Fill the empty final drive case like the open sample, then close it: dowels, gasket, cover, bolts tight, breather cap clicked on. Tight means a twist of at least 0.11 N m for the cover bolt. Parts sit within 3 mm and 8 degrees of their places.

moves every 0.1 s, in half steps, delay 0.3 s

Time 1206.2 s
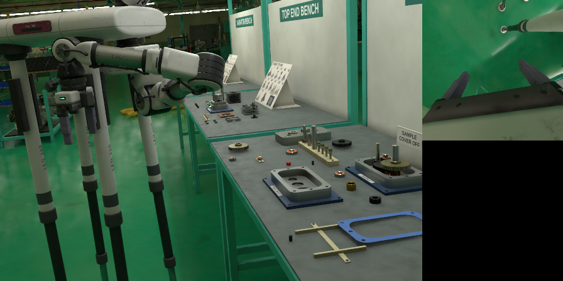C514 R406562537500600500525500597110e493526542

hold
hold
B503499500
B512495500
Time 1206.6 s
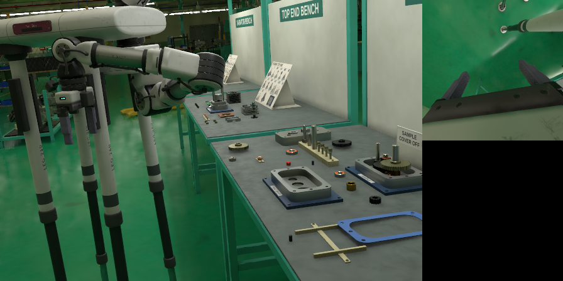C514 R406562537500600500525500597110e494526542

B521491500
B522491500
B513495500
hold
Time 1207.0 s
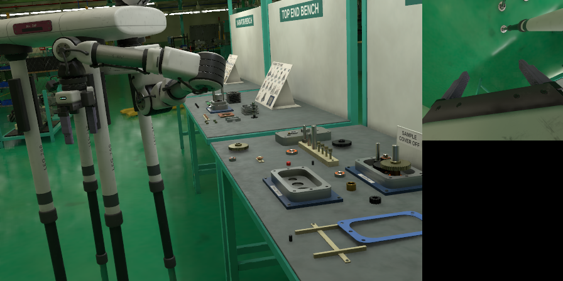C514 R408562536501600500525500597110e495526541

hold
hold
hold
hold
